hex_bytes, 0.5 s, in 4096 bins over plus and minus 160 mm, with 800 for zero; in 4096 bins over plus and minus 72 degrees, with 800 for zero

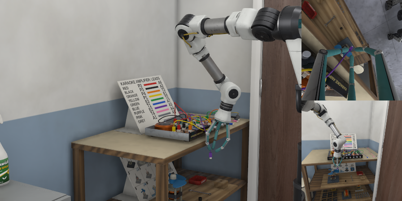R 300 544 2090, -25 96 11, -11 8 -99, 24, tips 0 -18 200, 16 9 200, -16 9 200. Base. Camera 1345, 0 15 99, 100 0 0

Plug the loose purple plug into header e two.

7D67F19317DE7FD81ADCC800800800800800800800800800800800800
